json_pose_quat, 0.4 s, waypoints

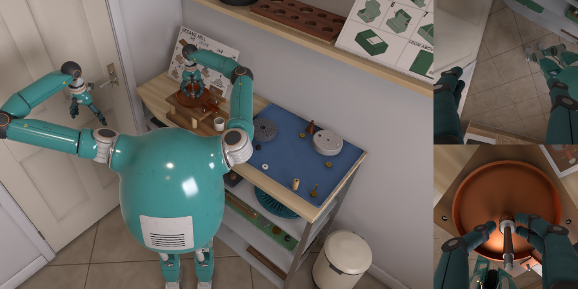R 541 -34 148, 0 0 -100, 16 -99 0, 29, tips 0 -24 145, 12 23 147, -12 23 146. L 251 378 239, 0 -1 -100, -35 -94 1, 126, tips 0 75 145, 12 -74 147, -12 -74 147. Base. Camera -797 -186 1198, 69 2 -73, 2 -100 0
{"right": {"position": [0.541, -0.034, 0.148], "rotation": [0.000, 0.997, 0.082, 0.000], "gripper": 0.029, "thumb": [0.000, -0.024, 0.145], "index": [0.012, 0.023, 0.147], "middle": [-0.012, 0.023, 0.146]}, "left": {"position": [0.251, 0.378, 0.239], "rotation": [0.003, 0.984, -0.177, 0.001], "gripper": 0.126, "thumb": [0.000, 0.075, 0.145], "index": [0.012, -0.074, 0.147], "middle": [-0.012, -0.074, 0.147]}, "base": [0.000, 0.000, 0.000]}

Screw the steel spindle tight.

{"right": {"position": [0.539, -0.035, 0.148], "rotation": [0.000, 0.861, 0.509, 0.000], "thumb": [0.000, -0.023, 0.145], "index": [0.012, 0.022, 0.147]}}
